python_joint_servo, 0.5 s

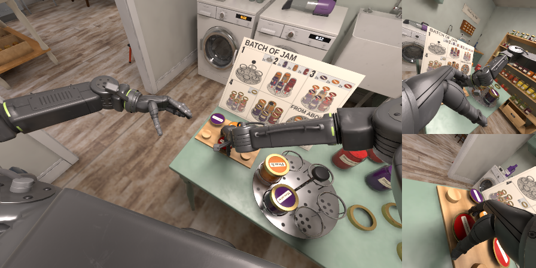R joints 89 13 -125 100 35 -49 95, 487 37 29, 0 0 -100, 91 42 0, 81, tips 13 -9 103, 20 87 105, 5 89 105, -9 34 55, -18 32 50. L joints 33 79 -49 115 153 -48 -13, 378 180 232, -49 -80 -34, -85 52 -1, 81, tips 13 11 103, 18 -85 105, 3 -89 106, -11 -90 103, -23 -85 87. Torso joints 787. Base. Camera 122 24 597, 54 17 -82, 30 -95 0
right.servo_j([1.549, 0.224, -2.178, 1.747, 0.609, -0.855, 1.659])
right.gripper.move(0.081)
right.move_thumb(0.013, -0.009, 0.103)
right.move_index(0.020, 0.087, 0.105)
right.move_middle(0.005, 0.089, 0.105)
right.move_ring(-0.009, 0.034, 0.055)
right.move_little(-0.018, 0.032, 0.050)
left.servo_j([0.569, 1.387, -0.858, 2.010, 2.675, -0.836, -0.230])
left.gripper.move(0.081)
left.move_thumb(0.013, 0.011, 0.103)
left.move_index(0.018, -0.085, 0.105)
left.move_middle(0.003, -0.089, 0.106)
left.move_ring(-0.011, -0.090, 0.103)
left.move_little(-0.023, -0.085, 0.087)
torso.move(0.787)
base.move(0.000, 0.000, 0.000)

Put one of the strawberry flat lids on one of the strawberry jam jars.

right.servo_j([1.545, 0.224, -2.178, 1.747, 0.604, -0.856, 1.662])
right.gripper.move(0.065)
right.move_thumb(0.013, 0.003, 0.104)
right.move_index(0.020, 0.079, 0.106)
right.move_middle(0.005, 0.077, 0.105)
right.move_ring(-0.008, 0.034, 0.056)
right.move_little(-0.018, 0.032, 0.051)
left.move_thumb(0.013, 0.011, 0.104)
left.move_index(0.018, -0.089, 0.104)
left.move_little(-0.023, -0.088, 0.085)
